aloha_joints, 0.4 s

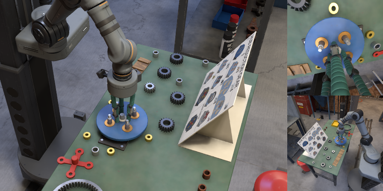R joints 56 -36 28 111 -12 48 -62, 473 -245 57, 0 0 -100, 49 -87 0, 32. Torso joints 753. Base. Camera 854 -1175 1135, -22 68 -70, 94 34 3
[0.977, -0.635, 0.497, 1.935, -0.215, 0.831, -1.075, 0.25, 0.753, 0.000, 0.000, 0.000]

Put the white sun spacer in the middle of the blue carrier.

[0.974, -0.631, 0.502, 1.924, -0.215, 0.839, -1.079, 0.37, 0.753, 0.000, 0.000, 0.000]
